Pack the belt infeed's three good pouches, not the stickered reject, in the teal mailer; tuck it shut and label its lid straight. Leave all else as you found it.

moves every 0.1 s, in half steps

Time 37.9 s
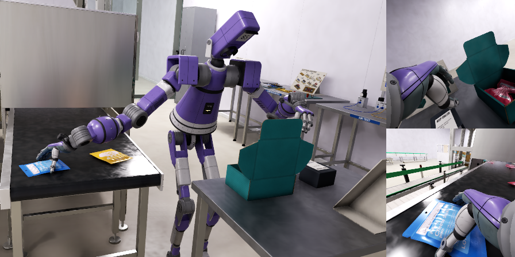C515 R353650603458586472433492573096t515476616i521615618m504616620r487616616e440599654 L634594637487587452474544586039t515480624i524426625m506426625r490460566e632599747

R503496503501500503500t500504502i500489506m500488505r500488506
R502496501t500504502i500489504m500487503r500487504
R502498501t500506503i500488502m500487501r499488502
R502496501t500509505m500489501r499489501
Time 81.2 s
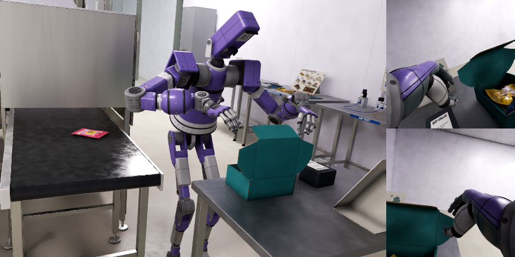C515 R549586584562569462509446416040t515520624i521574625m503574625r488575621e442573630 L636594631478585452466540585032t515477624i524429625m506430625r490460566e633600740

R466506446533494486500e467462514 L524498439502490535500
R472508441531492485500 L524498439502490535500
R481512440531492485500 L523500440502488535500
R486516438531492485500 L523500440502488537500
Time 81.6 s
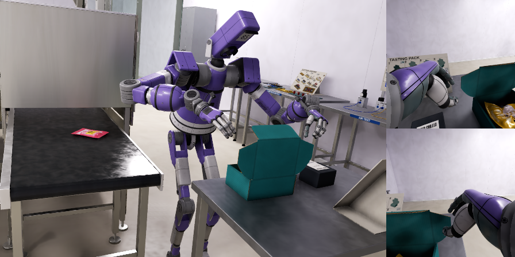C515 R543587572570569482509467406040t515520624i521574625m503574625r488575621e437566632 L640594618460577451451526583032t515477624i524429625m506429625r490460566e634600725

R492518433533492486500 L524500439502488537500
R495518430532494488500 L524500439502488535500
R499520432533494486500 L520502437502488535500
R504522440530494487500 L511506438501490532500
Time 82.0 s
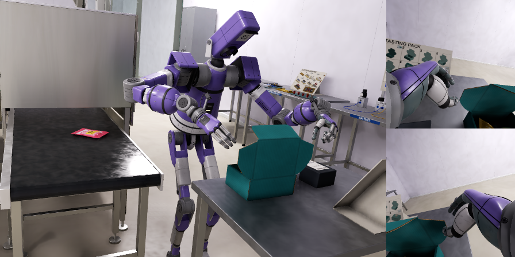C515 R542591560577564500512486402040t515520624i521574625m503574625r488575621e442563627 L644593606445567449440511579032t515477624i524429625m506429625r490460566e632599711

R518524462521496488500 L491514448502492524500
R531526484513496492500e536526483 L474520459501494515500
R522518497507498498500 L478514477
R508506501
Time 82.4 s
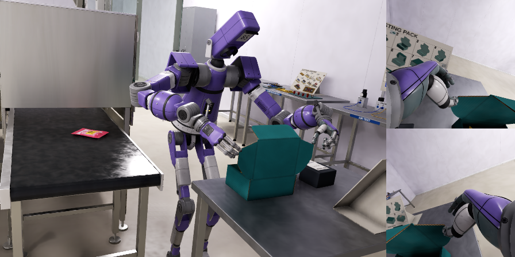C515 R547596553581557512515500401040t515520624i521574625m503574625r488575621e450567623 L641596595438558447436500576032t515477624i524429625m506429625r490460566e629600703

hold
L499502502
R502502501t500503500i500498500m501498500r500498500 L496504499t500498500i500502500m500502500
R514510509t500505500i500495500m501496500r500495500 L483510494t500496500i500504500m500505500
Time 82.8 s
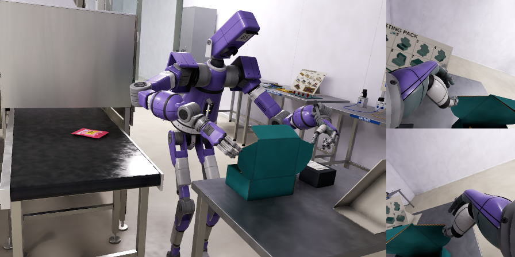C515 R547596553581558512515500401039t515520624i521574625m504574625r488575621e450567623 L640596595438558447435501576032t515476624i524430625m506430625r490460566e628600703

R530518517 L467516490499498502500i500504500
R536520519t500504500i500495500m500496500r500495500 L464520489t500497500i500505500m500505500
R532518518t500504500i500495500m500496500r500496500 L465518490500498500500t500497500i500505500m500505500
R523514513t500504500m500496500r500496500 L474514491i500505500m500505500
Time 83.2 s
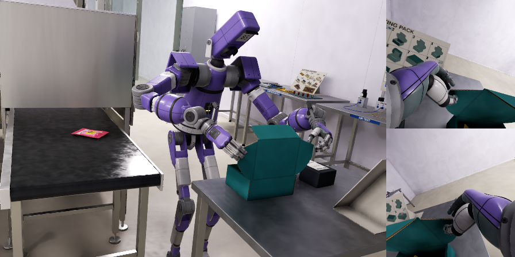C515 R554600557581558512515500401028t515525624i521568625m504569625r488569621e453569622 L633600593438557446434500576022t515472624i524435625m506436625r490460566e625603703

R516510510t500504500i500495500m500496500r500496500 L483510494t500497500i500505500m500505500
R509504505t500504500i500495500m500496500r500496500 Lt500497500i500505500m500505500
Rt500504500i500495500m500496500r500496500 Lt500497500i500505500m500505500
Rt500504500i500495500m500496500r500496500 Lt500497500i500505500m500505500
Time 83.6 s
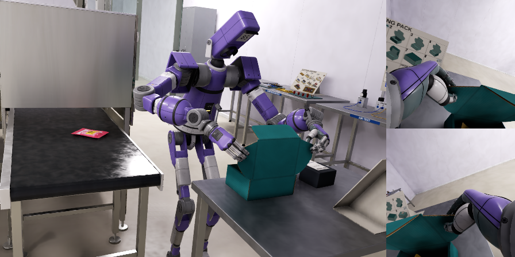C515 R556601558581558512515500401018t515530624i521562625m504564625r488564621e454570622 L631601592438557446434500575012t515469624i524441625m506442625r490460566e624604703

Rt500504500i500495500m500496500r500496500 L500500500t500497500i500505500m500505500
Rt500504500i500495500m500496500r500496500 Lt499496500i500505500m500505500
Rt500504500i500495500m500496500r500496500 Li500505500m500504500
Rt500504500i500495500m500496500r500495500 Lt500496500i500504500m500503500
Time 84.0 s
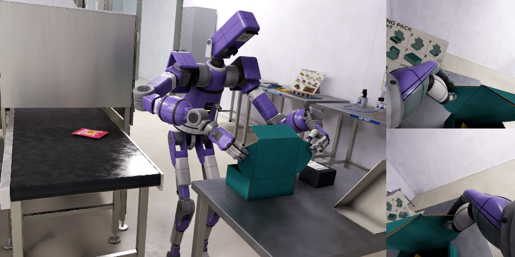C515 R556601558581558512515500401008t515534624i521556626m504559625r488559621e454570622 L631601592438557446434500575003t515466624i524447626m506447626r490460566e624604703

Rt500505500i500495500m500496501r500495500 Lt500498499i500501499m500501499
Rt499500500i500496500m500496501r500500501 Lt501494498i499502498m500503497r500500498
Rm500495500r500501500 Lt501491497i499503498m499505497r500500497
Rt500503499m500499499r500498499 Lt501490497m499506497
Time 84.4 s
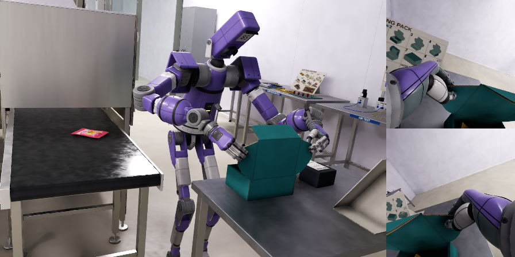C515 R556601558581558512515500401003t515535625i521552626m504554626r487558622e454570622 L631601592438557446434500575000t515464624i523450624m507448625r490460564e624604703

Rt501508498i500496499m500499499 Li499503499r500500497
Rt501512497i500494498m500499499r500498499 Li499503499r500500497
Rt501514496i499493497m500497499r500498499 Li499504499
Lr500500497
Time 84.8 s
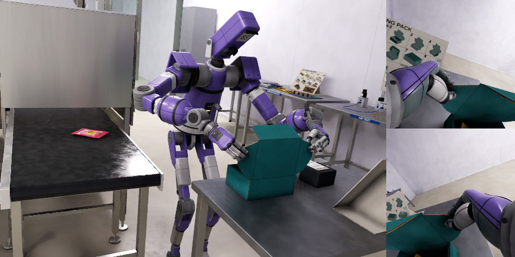C515 R556601558581558512515500401000t515537625i521550626m504554625r487557622e454570622 L631601592438557446434500575000t515463624i523450625m506448625r490459561e624604703

Ri499493497m500497498 Lm500506497
hold
Ri500492497 Lr500499497
R500500500500502500500 L499500502500498500500
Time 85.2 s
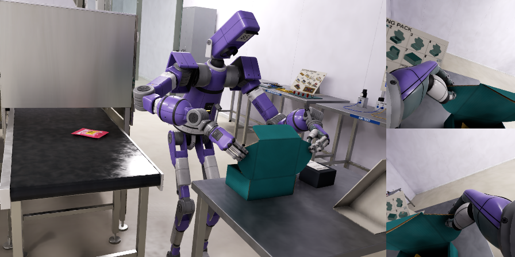C515 R556601558581558512515500401000t515538625i521551625m504554625r487557622e454570622 L631601592438557446434500575000t515464624i523450625m507448625r490459558e624604703

R498500506500510500500 L496500505500492500500
R497502514502518501500 L492500510500484500500r500499499
R495502520500524500500 L488502515500474500500
R496502522500530500500 L483502517500468500500
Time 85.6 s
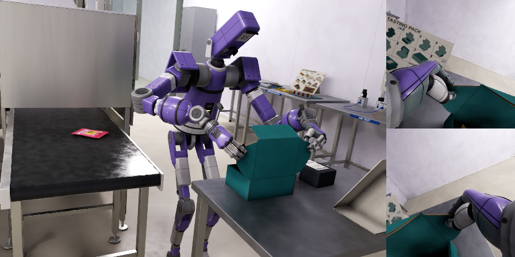C515 R555601561581558500501500400000t515538625i522550625m504554625r487557622e452573624 L630601595447557437424501565000t515463624i523451625m507448625r490458556e621608706

R498502525501534498500 L481502517500468500500
R499502525501536498500 L479502516500468500500
R503502527500534500500e516532508 L478502515500466500500
R507504528500534500500r501495498e525530502 L474502514500466500500
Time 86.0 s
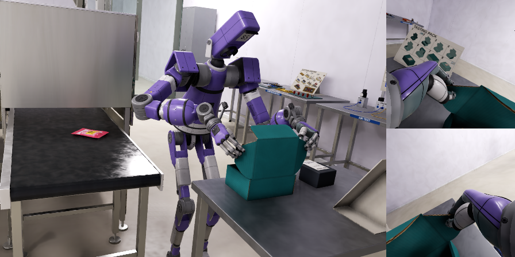C515 R554601564580558482478500402000t514538624i522550625m504555625r487559622e453581627 L627601598462557427412501547000t515463623i523450625m507447625r490458556e611615708

R508504531501534498500 L470504513502466501500
R510504531503534499500 L468504512502466501500e450520491
R514504533502534501500 L464504511500466500500e462512493
R520504535500534500500 L463506508500468500500e469508491
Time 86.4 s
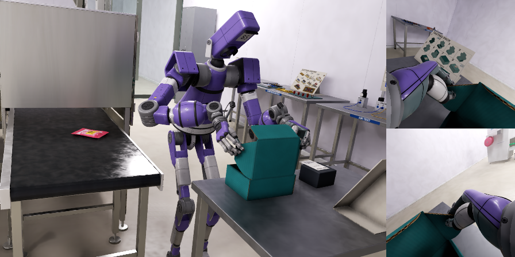C515 R555601570573557462454500411000t515539624i522551626m504554625r487557621e460588627 L623602601482557420403501523000t515463623i523450625m507448625r490458556e601619707

R525506537500534500500 L456506503499468502500e469506485
R531506539500532500500i498491496r500499500 L451508500497470501500e469502480
R540508538498526499500 L447508494498474499500i498506497m499505498r500499500e474500478
R545508535498518499500 L447508487499482497500e485496476
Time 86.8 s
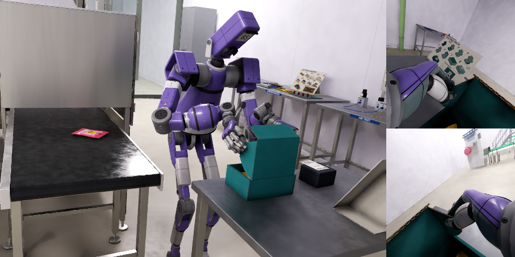C515 R561601577561555443432499426000t516539624i521553626m504552624r487555621e475595627 L613602602502555417400501498000t516463624i523448625m506450624r490457556e595620703

R543508528498508499500 L453508483498490499500m500503499e499492478
R536506517i500489496m500500501 L466506483498498499500i499507498m500501500e512490485
R528506512 L477506487e510492491
Rt497510496 Lt496491497
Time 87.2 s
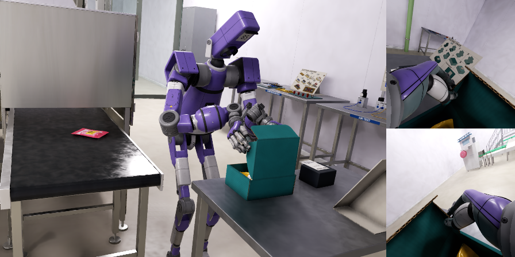C515 R565602580559554440429499429002t519539624i522558627m504554626r487555621e483598628 L608602600507554416400502493003t519464624i524444627m506448625r490457556e596618700

R513506505502494501500
hold
Lt494492498m500505498
Rt495509497i498484495m500498499
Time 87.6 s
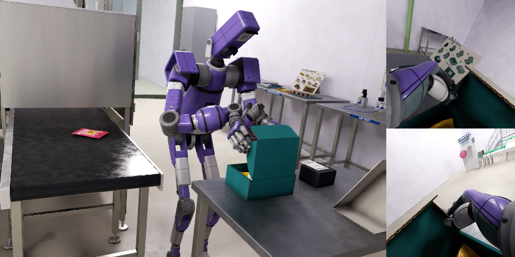C515 R565602580558554440429499430002t519540624i522558627m504554626r487555621e484598628 L608602600507554416400502493004t518465624i525444627m507448626r490457556e596618700

R513504505
hold
Rt494509497
hold
R509512512498494499500t495508498 L489510500498506499500t495492497m499504498e512500508
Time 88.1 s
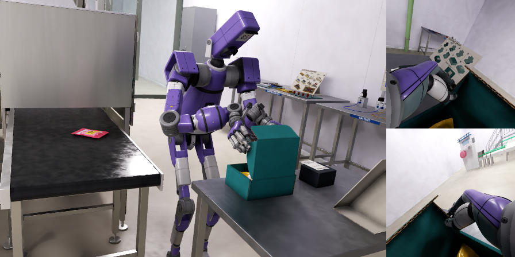C515 R565602580559554440429498430003t517539624i521559628m504555626r487555621e484598628 L608602600506554416400502494005t517465624i525443627m507448626r490457556e596618700

R503520520496494499500t495507498i499484495 L484518509494506498500i497511496e525502524
R497532531491494497500 L482530521491504497500t496493498e523508542
R494542536486494493500m500498499 L480540527486504493500m500502499
R491550537484494492500i499485495m500499499e467542544 L481548529484506492500e493524572
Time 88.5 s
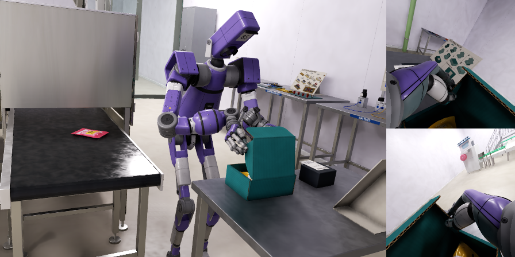C515 R563606585560546435429495430003t515538625i521559628m504554625r487555621e480601631 L606606605508547412400505493005t514466624i524443627m506448626r490457556e599620708

R490554533483492494500t498508497e468548554 L487554529484506492500t499492498e489522573
R488556528483492494500e463542555 L492556527482506491500t501492498e499514570
R486556521483492494500e463528544 L498556525483506490500m500501500e508506562
R486554516487490495500t501507498m500498499 L501552522486508491500e511500553
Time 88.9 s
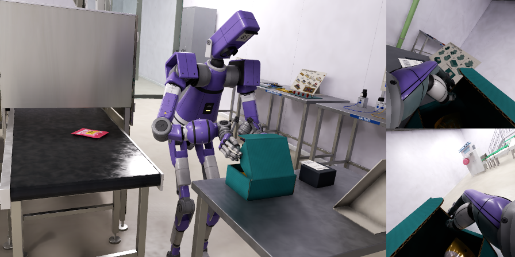C515 R559615591564533431430489430002t513538624i521557627m504554625r487555621e473610642 L604616612509533406401511494004t513465624i524444627m507449625r490457556e599623723

R490544511490492499500 L501542515489508494500e511498540
R494530506494494500500 L499528508
hold
Lt502493498
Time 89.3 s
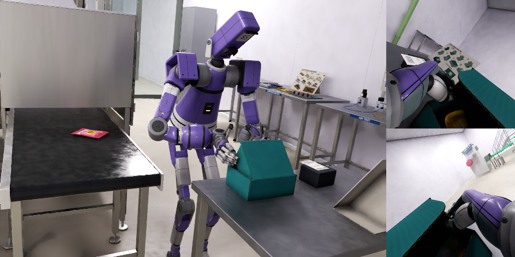C515 R556620592567527431432486428001t513538624i521556627m504553624r487555621e468610644 L605621614508528404401514496003t513465624i524445626m507449626r490457556e600623729

hold
hold
R504502499t502507498i499489496
R502498501t501503499i500495498m500500501 Lt503494498
R500498500t500499500i500501500m500501500
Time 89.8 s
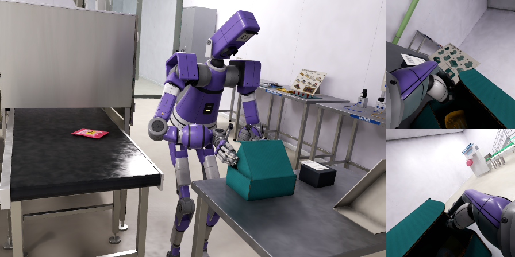C515 R556619592567528431432486428002t513538624i521556627m504553624r487555621e468610644 L605621614508528404401514496002t514464624i524445626m507449626r490457556e600623729

R499498502r500501500 L499506497
R490494511t500498500i500502500m500502499r500502500
R475490523t500497500i500502500m500503500r500503500
R457484531499498502500t500496500i500503500m500504500r500505500
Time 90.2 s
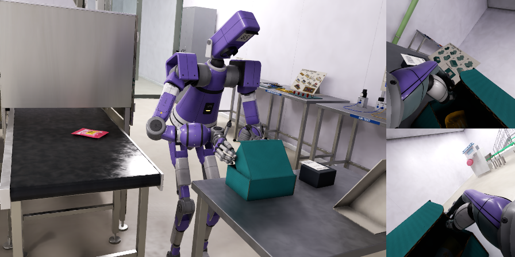C515 R554618595567528432432486428006t513536624i521559627m504555624r487557621e465610645 L605621614507528404401514496002t516464624i524446626m507449626r490457556e600623729

R441480528501498504500t501491500i499510499m500510501r500509500 L499504497501502498500i498510496
R427476497500494511500t501487500i499512499m500513501r500515501e419448490
R420474467500488519500t502483500i500513499m500516501r500518501e408420478
R440468455501484526500t501482500i500516499m500517500e423418477 Lt500494499i498508497m499504498
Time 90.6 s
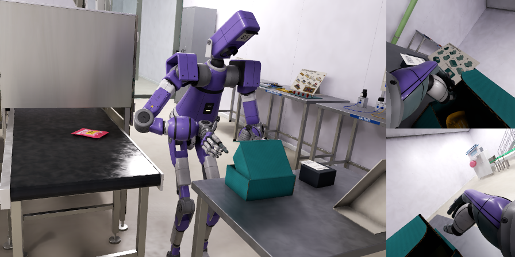C515 R541613596568532434436482425027t514525625i521568626m504566625r487568622e449599644 L605621614507528404401514497001t516465624i524447626m507449626r490457556e600623729

R469460461502484530500t501486500i500514499m500515500r500514500e452430474 L498502499
R504454472501482532500t500492500m500511500e484448469
R526454480501482534500e503464467
R535454485501482532500e517474466
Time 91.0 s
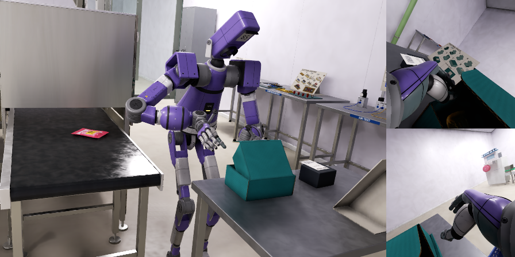C515 R538604589566550444454469417060t515509625i521584625m504584625r487585622e443588638 L605621614507528404401514497001t516465624i525447626m506451625r490457556e600623729

R538452488501482532500e524476464 Lt499494498m500501499
R541456491501482532500e531480462
R545458493499482532500e538480460
R547464498499482532500
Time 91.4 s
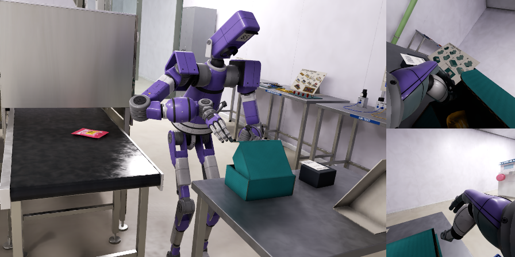C515 R546595587559566453474460412060t515509625i521584625m504584625r487585622e450583630 L605621614507528404401514497001t516465624i525447626m506450625r490457556e600623729

R551468506501482532500
R557474512501482532500
R562480518501480532500
R565486525501482532500e577484464
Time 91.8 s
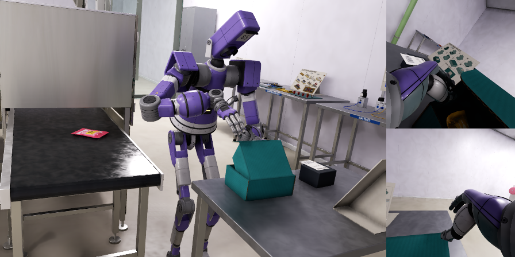C515 R558590590547579461496457410060t515509625i521584625m504584625r487585622e463581622 L605621614507528404401514497001t516465624i525447626m506450625r490457556e600623729

R567490532501482532500e584482466
R572496536501482532500e590484473 Li497508497m501500500
R575498540501482532500e597484479
R576498542501482532500e598480486
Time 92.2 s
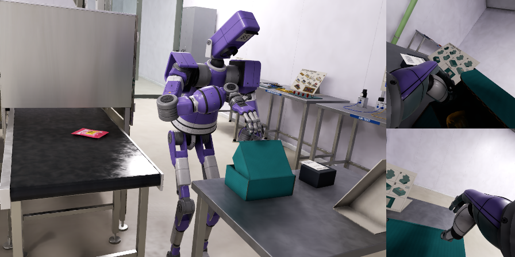C515 R573589598531589467519460410060t515509625i521584625m504584625r487585622e483577616 L605621614507528404401514497001t516465624i524447626m507450625r490457556e600623729

R574504541502482530500e596478494
R569516539501484528500e587484501
R556530533500486523500e568496507
R536538519501490515500e538506507
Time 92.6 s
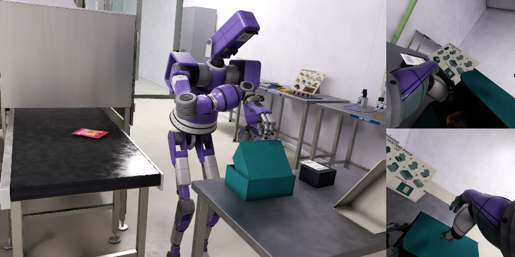C515 R587593606515594470537467413060t515509625i521584625m504584625r487585622e501574616 L605621614507528404401514497001t516465624i524447626m507450625r490457556e600623729

R513538507
R500524500
R498508499
hold
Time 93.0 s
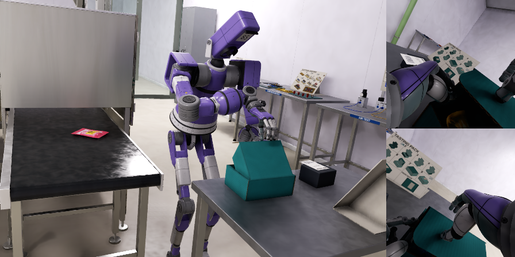C515 R588598607513595471540468414060t515509625i521584625m504584625r487585622e502576616 L605621614507528404401514497001t516465624i524447626m507450625r490457556e600623729

Lm499499500
Lt499495499i499506498
L500498500t500498499i500502499m500500501
Rt500500499 Lt500501500i500499500m501500500
L501496498t500501500m501499500
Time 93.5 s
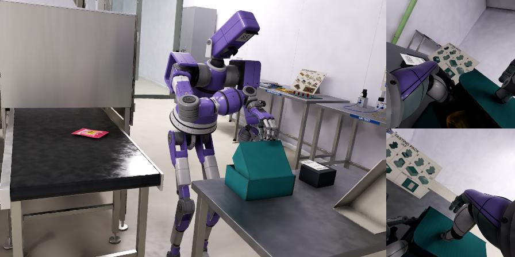C515 R588598607514595471539468414060t515509624i521584625m504584625r487585622e502576616 L605621614507528404401514497003t516466624i524446626m507449625r490457556e600623729

L499496502t500502500i500498500m500498499
L498492516t500503500i500497500m500497500
L501488534t500506500i500491500m500492500r500501501
L505484553501502498500t500511500i499488500m500485501r500501505
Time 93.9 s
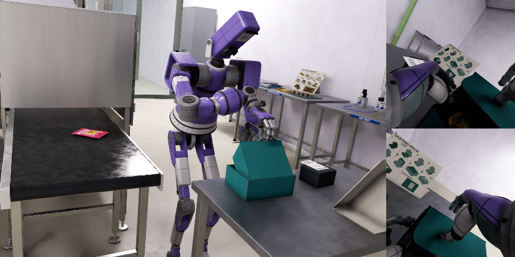C515 R588598607514595471539468414060t515509624i521584625m504584625r487585622e502576616 L604619617507528404401514497011t515470625i524443626m507446625r490457556e601623732

Rt500499501 L516482563502506494500t500516499i500484499m500484500r500503507e542478562
L543480553505514487500t499521498i500484499m499482500r500502507
L564482536509524482500t500518500i500482500m499481500r500501505
L569486520510528478500t500513500i500484500m500482500r500500503
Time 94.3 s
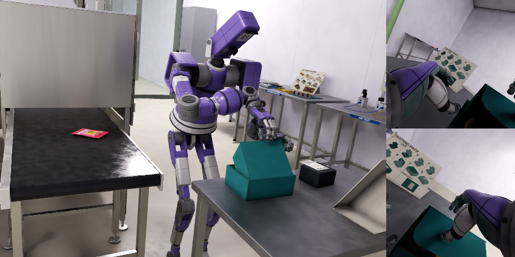C515 R588598607514595471539468414061t515509625i521584625m504584625r487585622e502576616 L614615629497533406404525511058t515494624i524420625m506421625r490460565e615615745

Rt500501500 L559488513510528478500t500504500m500488500e589426536
L544492501510526478500t500499500r500500501e574432520
L531496490508526477500e556444505
L520500480509526476500
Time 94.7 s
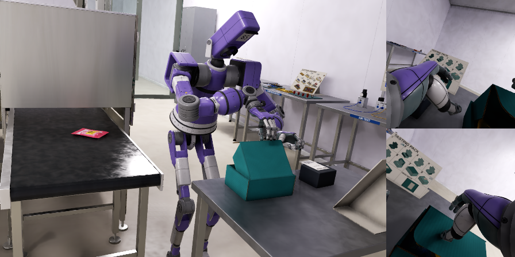C515 R588598607514595471539468414060t515509625i521584625m504584625r487585622e502576616 L622614628485540410414539532067t515495624i524413625m506412625r490460566e631600750

L512504472511526476500
L506504470510528478500
L505504468510528478500
L504506470510526478500
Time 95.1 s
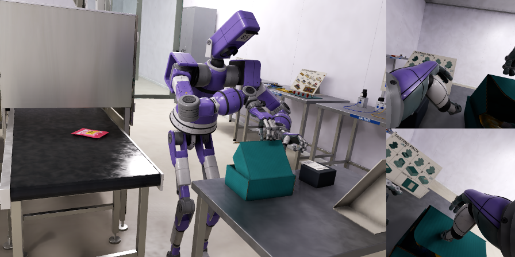C515 R588598607514595471539468414060t515510625i521584625m504584625r487585622e502576616 L623616622475550417430550551067t515494624i524413625m506412625r490460566e637594746

L505506468511526476500
L505506468510526478500
L505504468510528478500
L503504469510528478500
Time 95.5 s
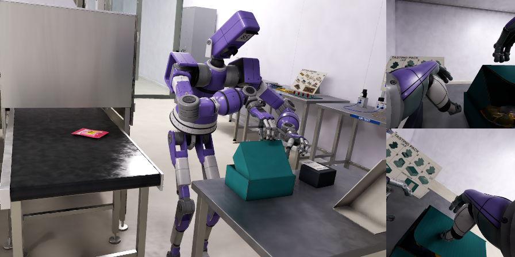C515 R588598607514595471539468414060t515510625i521584625m504584625r487585622e502576616 L624617615469561427451556567067t515494624i524413625m506412625r490460566e642590739

L504504470510526478500
Rt500499499 L504504470510526478500
L503504467510526478500
L503504467510526478500
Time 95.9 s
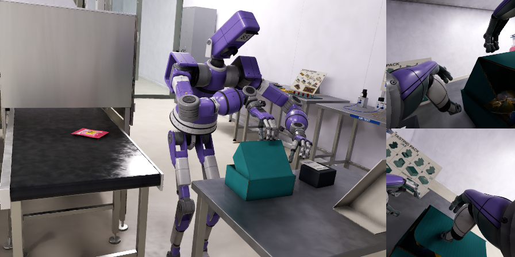C515 R588598607514595471539468414060t515509624i521584625m504584625r487585622e502576616 L624619608466571438475557579067t515494624i524413625m506412625r490460566e646582730

L503504467510526478500
Rt500500501 L503504469511528476500
L503504469511528476500
L503504467510526478500
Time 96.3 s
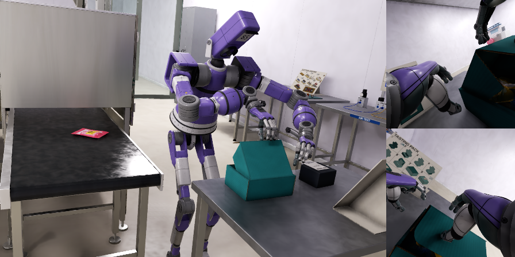C515 R588598607514595471539468414060t515509624i521584625m504584625r487585622e502576616 L625620603468580449499553585067t515494624i524413625m506412625r490460566e649572717

L503504467510526478500
L501504467511526476500
L501506467511526476500
L501506467511526476500
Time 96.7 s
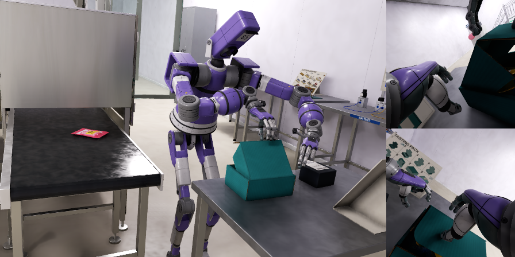C515 R588598607514595471539468414060t515509625i521584625m504584625r487585622e502576616 L625622595474589463527544586067t515494624i524413625m506412625r490460566e648565704

L501508467510526478500e477492441
L494514464510526478500
L481528464510524478500
L462548463505518485500
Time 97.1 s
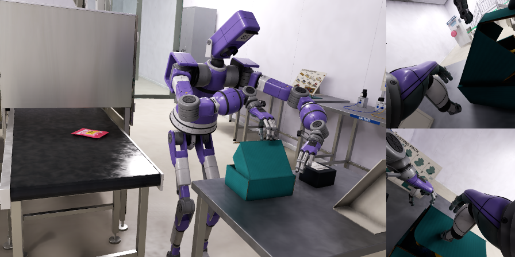C515 R588598607514595471539468414060t515509625i521584625m504584625r487585622e502576616 L623626588483595473549532581067t515494624i524413625m506412625r490460566e641565690

L451566470503508492500
L460560486
L480540497
Rt500500499 L493520502
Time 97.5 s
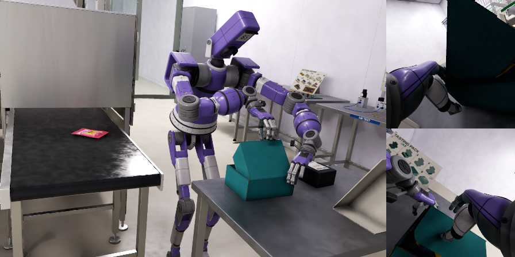C515 R588598607514595471539468414060t515509625i521584625m504584625r487585622e502576616 L616637585484595474551531580067t515494624i524413625m506412625r490460566e635571684

hold
hold
hold
Rt500500501
R500502500
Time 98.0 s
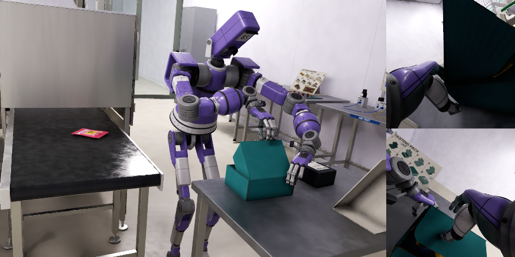C515 R588598607514595471539468414060t515509624i521584625m504584625r487585622e502576616 L616638585484595474551531580067t515494624i524413625m506412625r490460566e634572684

R498510495500502500500
R494522492
R498534489500502500500
R501542485502502501500
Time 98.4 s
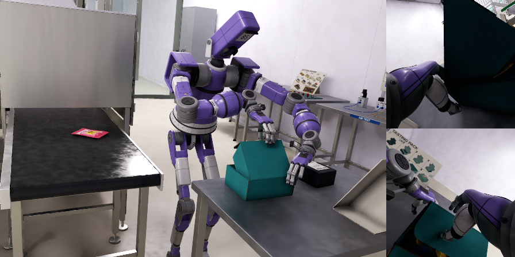C515 R588603605513595471538468413060t516509625i521584625m504584625r487585622e501578617 L616638585484595474551531580067t515494624i524413625m506412625r490460566e635572684

R502544488509502505500
R501546492513500507500
R500548500e494514504
R497546503494500498500e489518507
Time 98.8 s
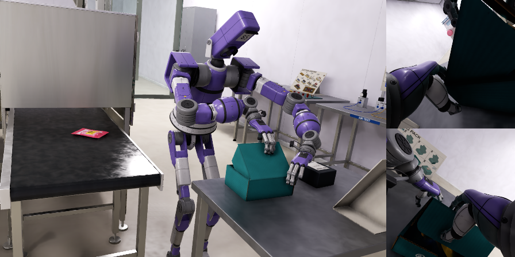C515 R588612604510597477539475411062t515508625i521585625m504585625r487585622e500581618 L616638585484595474551531580067t515494624i524413625m506412625r490460566e635572684

R495544509482500491500t500501500i500499500r500498500e488526510
R493544514474500489500t500506500i500496500m500498500r500494500
R495536515474500489500t500509500
R495528513480500491500 L500500500
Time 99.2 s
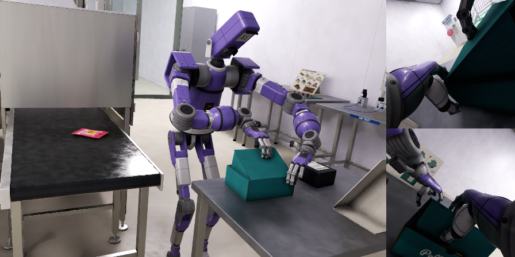C515 R587620606516591462536458417062t515507625i521584625m504585625r487582622e498587621 L616638585484595474551531580067t515494624i524413625m506412625r490460566e635572684

R497516508489500494500i500496500r500499500
R499506504m500498500
Rm500497500
hold
Rt500504500i500497500m500498500 L502496501t500496500i500504500m500503500
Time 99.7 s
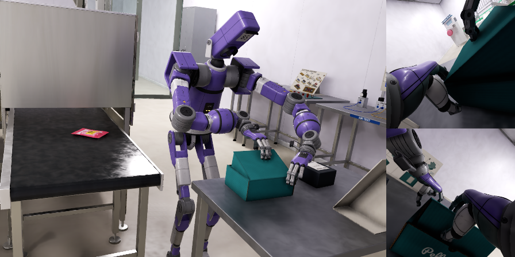C515 R587621607519588457535453419060t515509625i521584625m504585625r487582622e497589622 L616638585484595474551531580067t515494624i524413625m506412625r490460566e635572684

R499502502506500502500t500501500i500499500m500499500r500499500 L510476497t500490500i500509500m500508500
R498502506511500506500t500499500i500501500m500501500r500501500 L522452497t500487500i500513500m500512500
R497504508514500507500t500499500i500501500m500501500r500502500 L533434514496498501500t500488500i500512500m500512500
R497508509513500505500t500499500i500501500m500501500r500502500 L540428536492492499500t500490500i500510500m500511500
